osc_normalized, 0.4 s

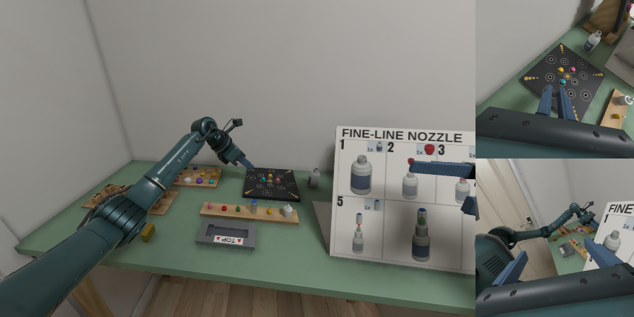R 388 -229 1062, 12 99 -7, 99 -12 -12, 110. L 672 92 899, 38 -59 -72, -84 -54 0, 12. Base. Camera 119 18 1212, 87 18 -46, 20 -98 0

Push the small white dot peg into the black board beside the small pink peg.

[0.000, 0.000, 0.000, 0.000, 0.000, 0.000, -1.00, -0.091, -0.416, -0.108, -0.010, -0.004, -0.248, 0.99, 0.000, 0.000, 0.000]
